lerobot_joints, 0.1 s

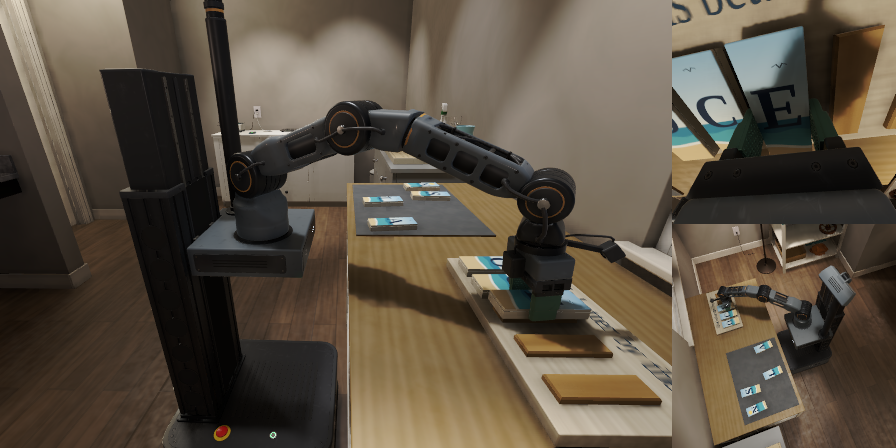R joints 31 60 50 3 65 146, 607 -321 854, 10 0 -99, 3 -100 0, 55. Torso joints 435. Base. Camera 298 -788 1183, -5 92 -38, 100 5 -1
{"j1.pos": 31.3, "j2.pos": 60.3, "j3.pos": 49.8, "j4.pos": 3.3, "j5.pos": 65.0, "j6.pos": 145.7, "grip.pos": 59, "t1.pos": 434.7, "forward.pos": 0.0, "left.pos": 0.0, "turn_left.pos": 0.0}

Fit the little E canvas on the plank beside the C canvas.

{"j1.pos": 31.3, "j2.pos": 61.2, "j3.pos": 49.9, "j4.pos": 3.3, "j5.pos": 63.9, "j6.pos": 145.6, "grip.pos": 48, "t1.pos": 434.7, "forward.pos": 0.2, "left.pos": 0.0, "turn_left.pos": 0.0}
